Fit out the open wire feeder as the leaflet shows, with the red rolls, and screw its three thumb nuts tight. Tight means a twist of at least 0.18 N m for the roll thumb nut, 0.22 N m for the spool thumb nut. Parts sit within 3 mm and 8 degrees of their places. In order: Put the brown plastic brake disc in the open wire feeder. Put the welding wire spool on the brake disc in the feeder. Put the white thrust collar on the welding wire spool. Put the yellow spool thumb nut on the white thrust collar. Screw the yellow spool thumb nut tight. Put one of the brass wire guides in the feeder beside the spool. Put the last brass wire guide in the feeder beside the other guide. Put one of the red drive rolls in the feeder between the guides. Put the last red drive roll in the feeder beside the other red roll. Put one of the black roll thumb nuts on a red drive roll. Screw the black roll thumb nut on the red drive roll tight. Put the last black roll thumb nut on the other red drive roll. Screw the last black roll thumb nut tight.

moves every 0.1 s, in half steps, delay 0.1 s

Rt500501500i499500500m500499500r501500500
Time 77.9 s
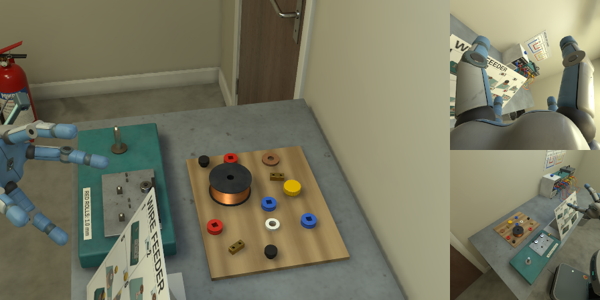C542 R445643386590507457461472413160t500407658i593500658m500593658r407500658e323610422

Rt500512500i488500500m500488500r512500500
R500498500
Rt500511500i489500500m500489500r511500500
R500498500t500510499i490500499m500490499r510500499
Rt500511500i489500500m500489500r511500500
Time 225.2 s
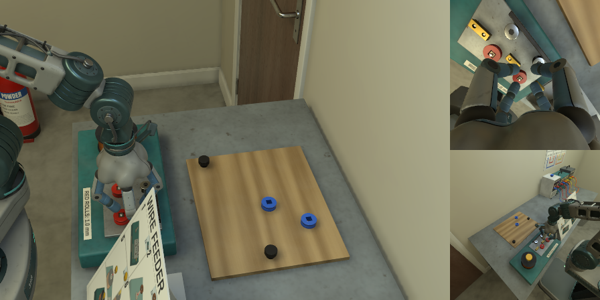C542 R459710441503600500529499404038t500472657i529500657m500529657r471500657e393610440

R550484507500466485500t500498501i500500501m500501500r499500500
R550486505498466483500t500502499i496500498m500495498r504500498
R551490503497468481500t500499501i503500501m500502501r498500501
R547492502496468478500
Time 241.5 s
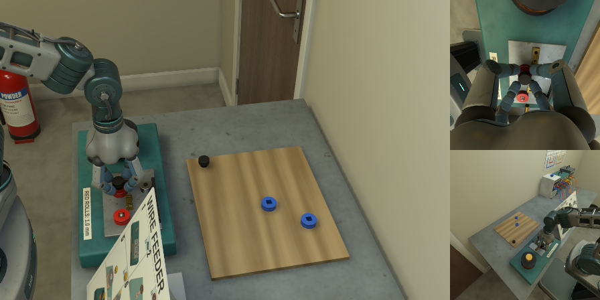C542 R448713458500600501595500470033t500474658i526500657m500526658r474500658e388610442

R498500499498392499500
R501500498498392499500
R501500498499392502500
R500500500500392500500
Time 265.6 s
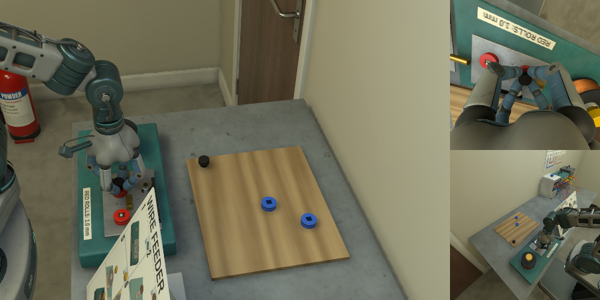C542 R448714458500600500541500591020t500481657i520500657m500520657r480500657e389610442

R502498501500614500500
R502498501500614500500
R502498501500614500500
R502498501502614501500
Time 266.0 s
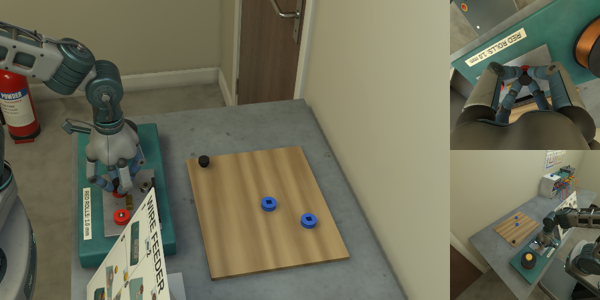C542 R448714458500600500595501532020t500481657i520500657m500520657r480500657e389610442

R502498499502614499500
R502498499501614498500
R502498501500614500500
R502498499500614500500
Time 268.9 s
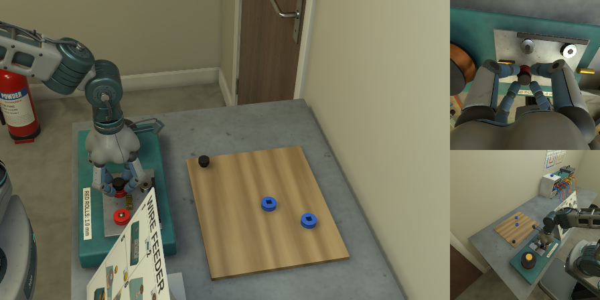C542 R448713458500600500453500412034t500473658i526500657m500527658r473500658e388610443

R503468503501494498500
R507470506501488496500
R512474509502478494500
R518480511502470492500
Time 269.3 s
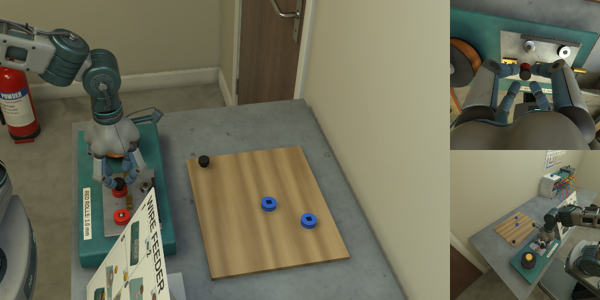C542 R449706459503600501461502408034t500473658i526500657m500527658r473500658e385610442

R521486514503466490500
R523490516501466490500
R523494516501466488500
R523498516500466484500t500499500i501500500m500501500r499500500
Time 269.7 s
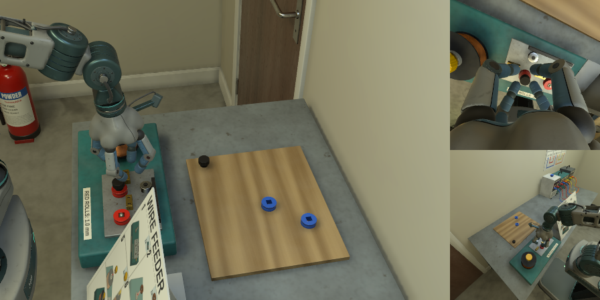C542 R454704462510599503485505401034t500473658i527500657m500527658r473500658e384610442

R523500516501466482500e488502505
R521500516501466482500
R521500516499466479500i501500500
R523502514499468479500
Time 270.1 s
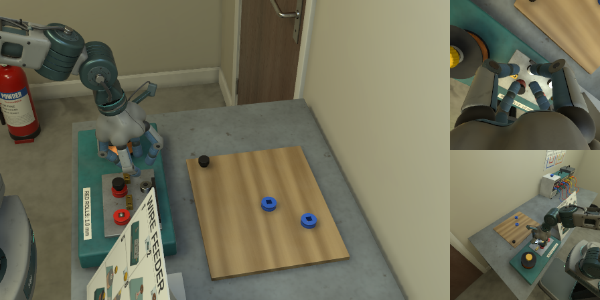C542 R459704466522597507510505401036t500472658i527500657m500528658r472500658e382610442

R521504516499470479500
R519504515500470477500
R519506515498468477500
R521506514496468478500
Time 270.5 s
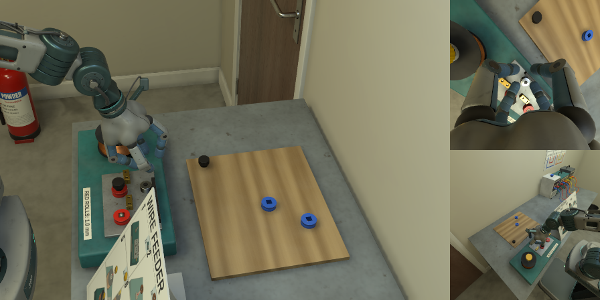C542 R464705469535593513533501406036t500472658i528500657m500528658r472500658e381610442

R523506516493468481500
R524508517492468485500
R526508517492466485500
R526508517490466485500
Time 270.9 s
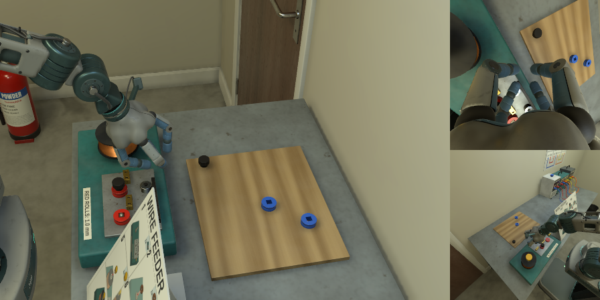C542 R470707473543589518557489419036t500472658i528500657m500528658r472500658e384610443

R523508516489468487500
R524508517487468486500
R527510516487466486500
R524510517487466486500
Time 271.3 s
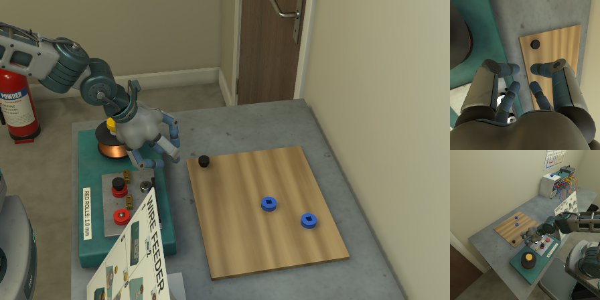C542 R474709477546587520571477434036t500472658i528500657m500528658r472500658e389610444

R524510517487468488500
R524510517487468488500
R524512517486466490500
R524512517483466493500
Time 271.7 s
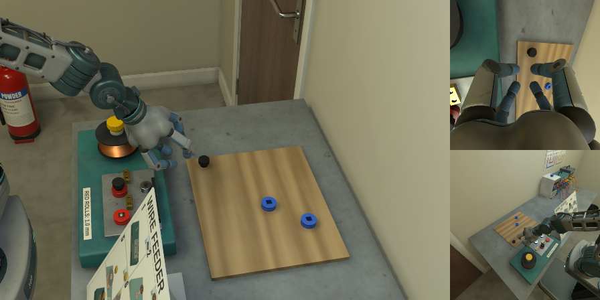C542 R479711480548585522582465456036t500472658i528500657m500528658r472500658e395611446

R524510517482468499500
R524510517482470504500
R524508517481470507500
R523510516480468511500
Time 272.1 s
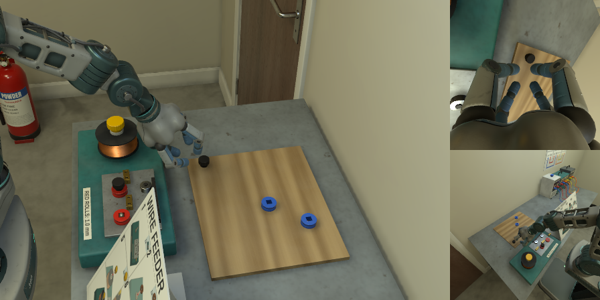C542 R484713484542588521590462481036t500472658i528500657m500528658r472500658e403613449

R523510516480470511500
R523510514482472512500e545518518
R521508514485476510500
R521508514490480508500
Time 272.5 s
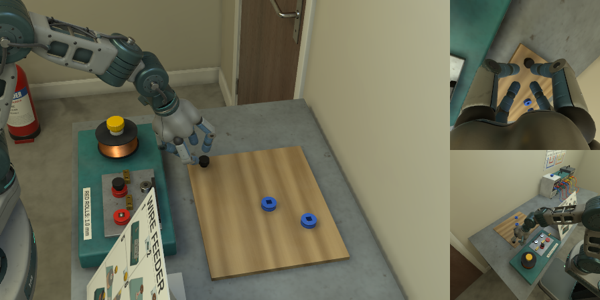C542 R489715487530594516595469505036t500472658i528500657m500528658r472500658e413616452

R520508512495488505500
R518508511497494503500
hold
R503502503
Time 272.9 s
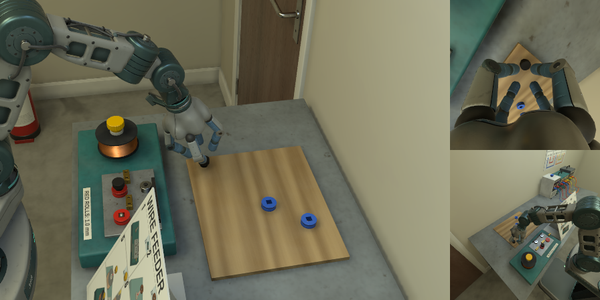C542 R492717489526595515595472512036t500472658i528500657m500528658r472500658e418618454

hold
hold
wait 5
R501504502498500501500
R503506505496500507500
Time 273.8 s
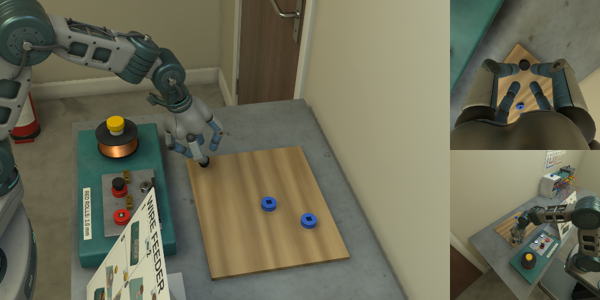C542 R492717490526595515595472511036t500472658i528500657m500528658r472500658e418618454

R506512508492500514500
R508516508488500522500
R510518511487500525500
R509518513487500525500
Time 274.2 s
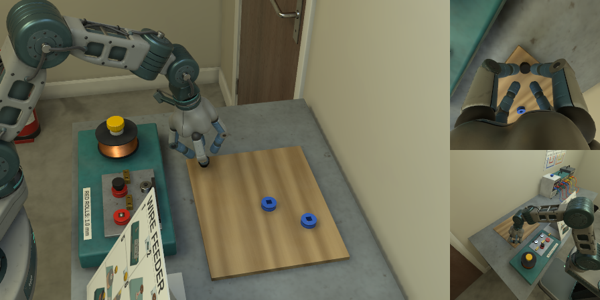C542 R493720491513599507598486513036t500472658i528500657m500528658r472500658e427623458

R508518508488500522500
R505516505491500518500
R501520502
R500524500499500504500t500505500i496500500m500494500r505500500
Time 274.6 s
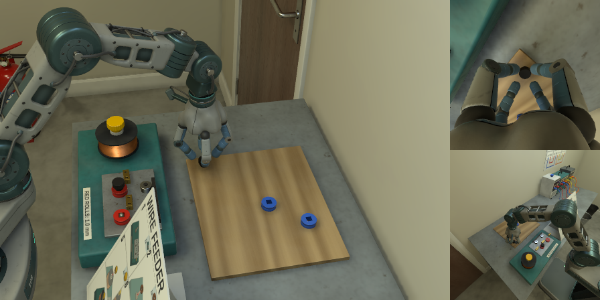C542 R494724493500600500599500513036t500472658i528500657m500528658r472500658e436628461

R500524500
R500520500t500505500i496500500m500494500r505500500
R502512499t500505500i496500500m500494500r506500500
Rt500505500i496500500m500494500r505500500
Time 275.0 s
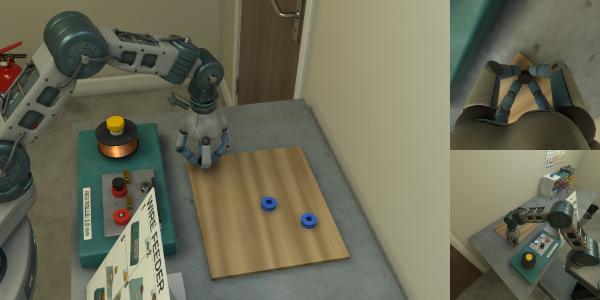C542 R494728493500600500599500513025t500478658i524500657m500522658r478500658e438630462

Rt500501500i496500501m500499500r506500500
Rt500500499i495500500r500500499
Rt500506497i495500497m500491496r507500496
Rt500511495i489500494m500484493r513500493
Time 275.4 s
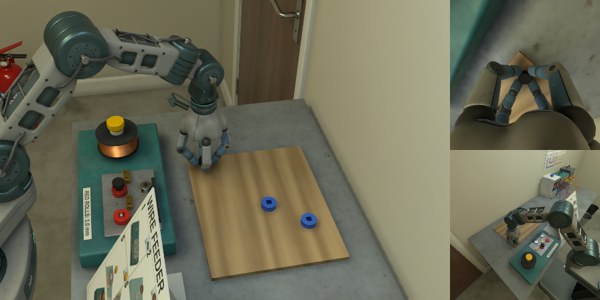C542 R494728493500600500599500513024t500478658i521500658m500521658r479500658e438630462

Rr514500494
Rt500509496
hold
hold
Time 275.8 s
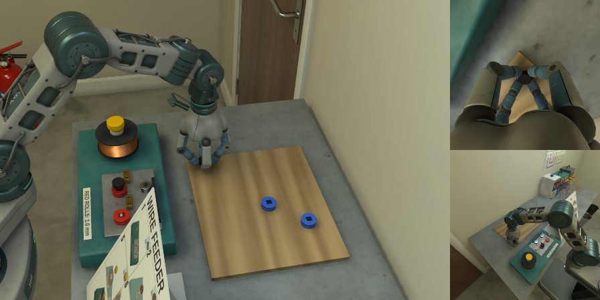C542 R494728492500600500599500513022t500479657i521500657m500520658r480500658e438630462

R500488500
R498474499
R493462494501496496500
R487458486504492493500
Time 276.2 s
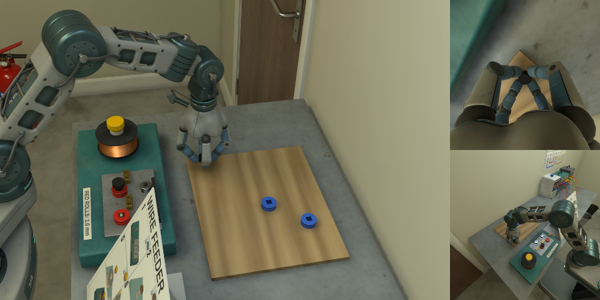C542 R494724492501600501599499514022t500479657i521500657m500520658r480500658e435628461

R482460476506484485500
R477464469508480479500
R471468463508476477500
R465472460507474475500
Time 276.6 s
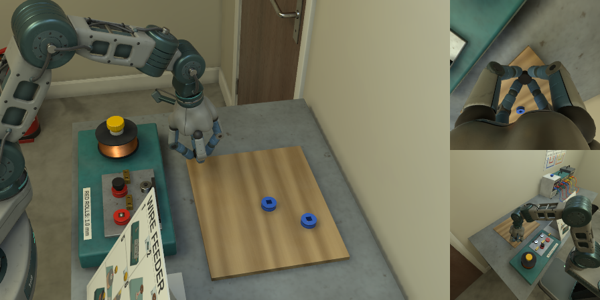C542 R489716486514599507595485527021t500479657i521500657m500520658r480500658e422619454

R462474455505472474500i489500495m500485493r514500494
R461478454503472474500r513500494
R463480453500474475500
R464484455497476479500t500510496i487500494m499483492r515500493
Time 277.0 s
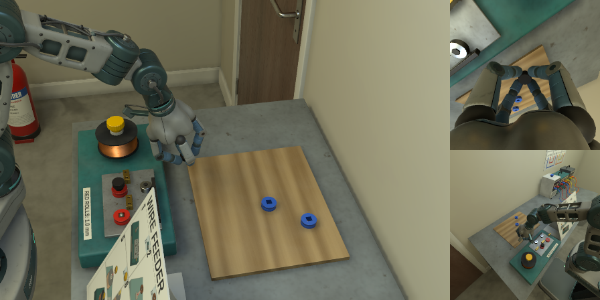C542 R482711477530594515583466545021t500479657i521500657m500520658r480500658e405612446

R467486460493478488500t500511495i485500492m499482490r517500491
R471490463488480497500t500512495m499481490r518500491
R468490458484478504500m499481490
R464488451483474508500
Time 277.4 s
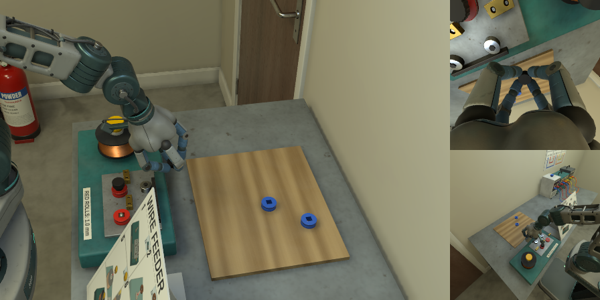C542 R475709468533594514573466560021t500480657i520500657m500520658r480500658e395610442

R459488445483470510500
R457492443482470512500e469498498
R459494443482470512500
R459494445484470514500
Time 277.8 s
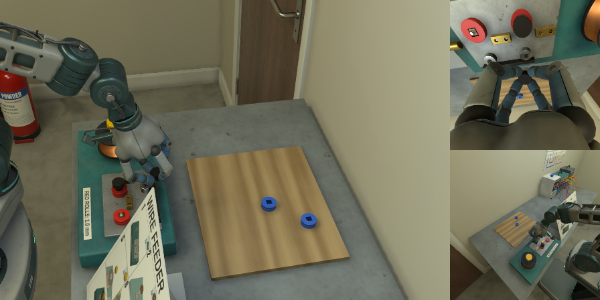C542 R466707457524597508559479578021t500480657i520500657m500520658r480500658e388610441

R464496449487472519500
R467500452487474524500
R468502456488474522500
R470504459490476520500
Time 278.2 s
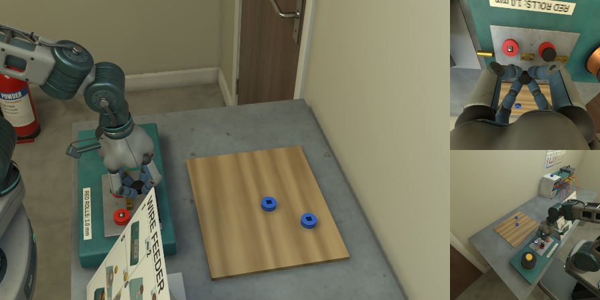C542 R458706447509600503544493590021t500480657i520500657m500520658r480500658e388610441

R471508461493480517500
R474512464494484513500
R481516472
R486516482499496502500
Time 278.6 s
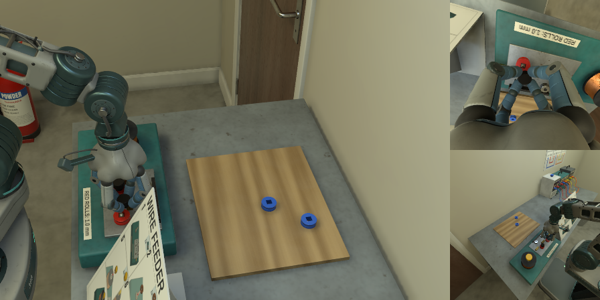C542 R453709439500600500533500594021t500480657i520500657m500520658r480500658e389610440

R492510492t500508497i490500495m499486493r513500494
Rm499486493
Rm499486493
Rm499486493
Rm499486493
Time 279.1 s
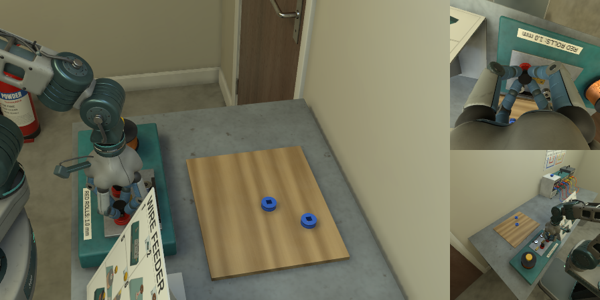C542 R452710438500600500533500594021t500479658i521500657m500520658r480500658e389610440

Rm499486493
Rm499486493
Rm499486493
Rm499486493
Rm499486493
Rm499486493
Rm499486493
Rm499486493
R501502498m499486493
R499504498m499486493
R498506499m499486494
R502506501m499486494
R504506501m499486494
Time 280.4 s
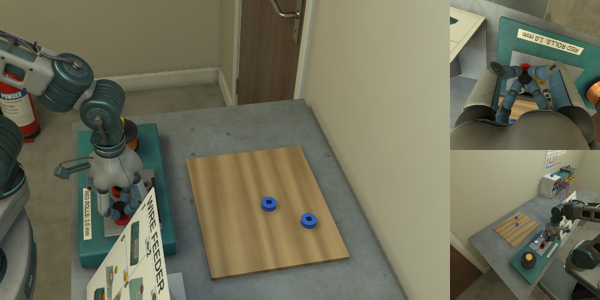C542 R451711438500600500533500594022t500479658i521500657m500520658r480500658e389610440

R504504501m498486493
R502504501m498486493
R502504501m498486493
R500504500m498486493
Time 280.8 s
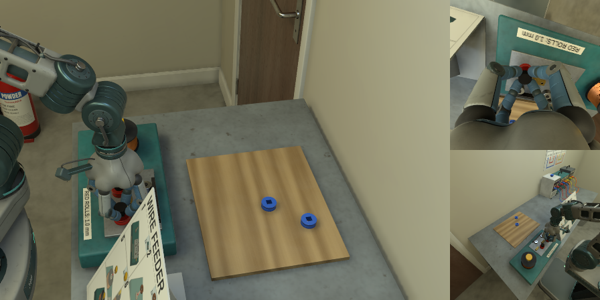C542 R452712438500600500533500594021t500479658i521500657m500520658r480500658e390610440

R501504498t500509496i488500495m498485493
Rt500510495i486500494m498484492r515500493
Rt500511495i485500493m499482491r516500492
Ri484500492m499481490r517500491
Rt500511495m499481490
Rm499481491
R502504499500508500500m499481491
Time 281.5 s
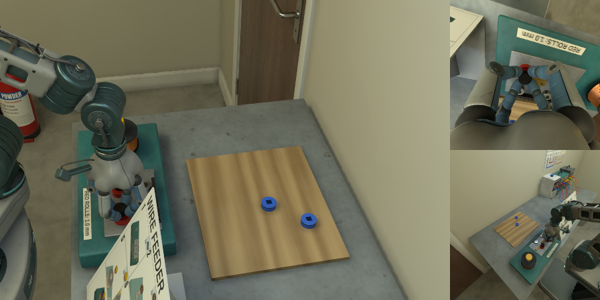C542 R452712438500600500533500595021t500480657i521500657m500520658r481500657e390610440

R502504499500542500500m499481491
R501504498500582500500m499481491
R501504498500602500500m499481491
R501504498500606500500m499481491
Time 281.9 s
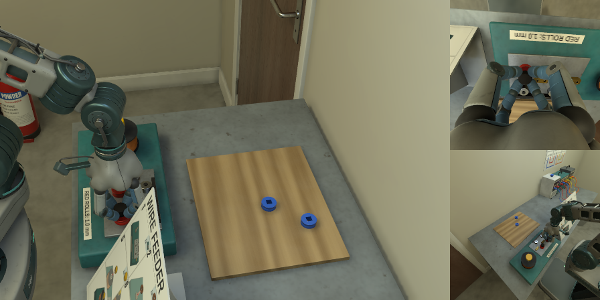C542 R452712438500600500566500575021t500480657i521500657m500520658r481500657e390610440

R501504498500608500500m499481491
R501504498502608501500m499481491
R501502498502608501500m499481490
R501502498500608500500m499481490
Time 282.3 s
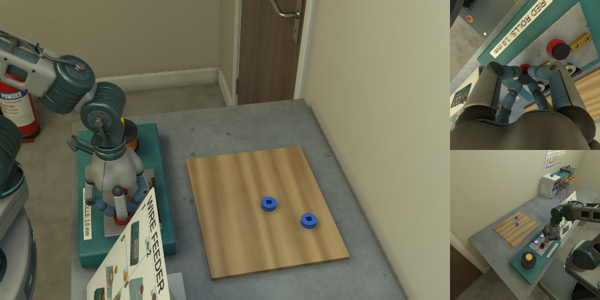C542 R452712438500600500600500499021t500480657i521500657m500520658r481500657e390610440

R501502498500608500500m499481490
R501502498500606500500m499481491
R501502498502606501500m499481491
R501502498500608500500m499482491
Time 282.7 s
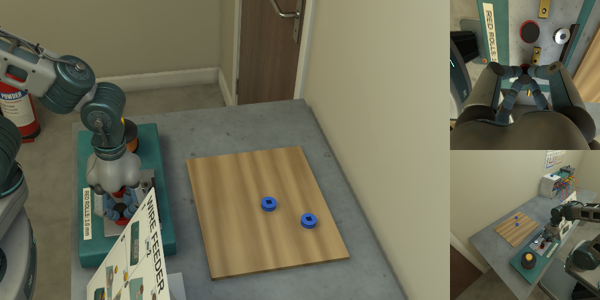C542 R452712438500600500578500437021t500479657i521500657m500519658r481500657e390610441

R501502498500608500500i484499492m499481490r517499492
R501502498501608498500i484499492m499482491r517499492
R501502498501606498500i484499492m499482491r517499492
R500502500500606500500i484499492m499482491r517499492
